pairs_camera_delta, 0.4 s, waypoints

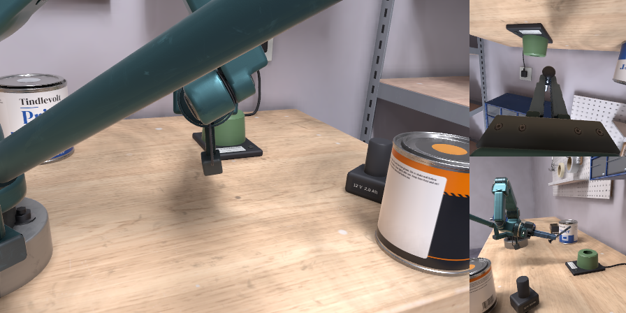R -51 -89 644, -11 -12 99, -99 0 -11, 9. Camera 275, 4 -93 -36

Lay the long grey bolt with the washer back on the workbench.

position x=+17 y=+1 z=+0 rotation rx=+5.8 ry=+7.8 rz=+3.2 grip=-9
